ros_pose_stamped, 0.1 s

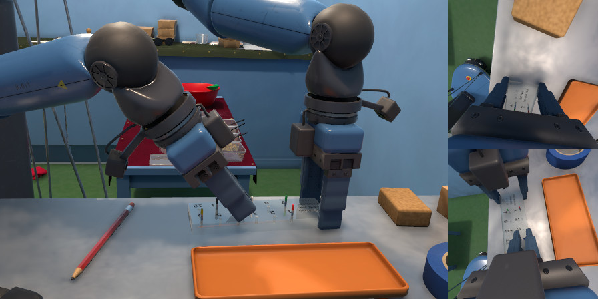R 585 -74 34, 44 43 -79, 69 -72 0, 13. L 655 19 15, 0 0 -100, 69 -72 0, 60. Camera 835 -508 276, -51 80 -32, 83 55 4
right_pose: {position: {x: 0.5849, y: -0.0741, z: 0.0345}, orientation: {x: -0.878, y: -0.352, z: -0.301, w: 0.122}}
right_gripper: {position: 0.0129}
left_pose: {position: {x: 0.6551, y: 0.0187, z: 0.0153}, orientation: {x: 0.928, y: 0.371, z: -0.001, w: 0.001}}
left_gripper: {position: 0.0598}

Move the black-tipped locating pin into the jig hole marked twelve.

right_pose: {position: {x: 0.5851, y: -0.0741, z: 0.0441}, orientation: {x: -0.878, y: -0.352, z: -0.301, w: 0.122}}
left_pose: {position: {x: 0.6550, y: 0.0189, z: 0.0119}, orientation: {x: 0.928, y: 0.372, z: -0.001, w: 0.001}}
left_gripper: {position: 0.0498}
